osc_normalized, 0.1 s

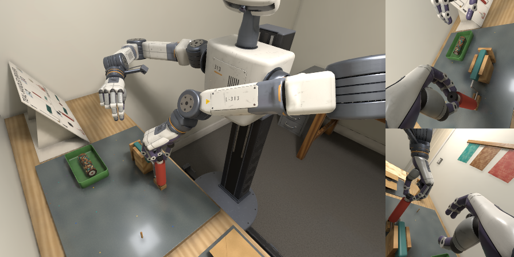R 501 -121 230, 29 50 -82, 41 71 57, 46, tips 15 16 125, 24 77 126, 7 77 126, -10 40 66, -22 39 59. L 471 61 169, 0 1 -100, -78 63 0, 15, tips 16 -29 124, 24 -60 125, 6 -59 124, -10 -41 57, -22 -41 52. Base. Camera 705 472 647, -52 -59 -62, -77 64 4

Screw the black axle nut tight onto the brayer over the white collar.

[0.000, 0.000, 0.000, 0.000, 0.000, 0.000, 0.05, 0.000, 0.000, 0.000, 0.000, 0.000, 0.000, 0.000, 0.000, 0.000, 0.000, 0.000, 0.000, 0.000, 0.000, 0.000, 0.000, 0.000, 0.000, 0.002, 0.001, -0.182, 1.00, 0.000, 0.000, 0.000, 0.000, 0.000, 0.000, 0.000, 0.000, 0.000, 0.000, 0.000, 0.000, 0.000, 0.000, 0.000, 0.000, 0.000, 0.000]
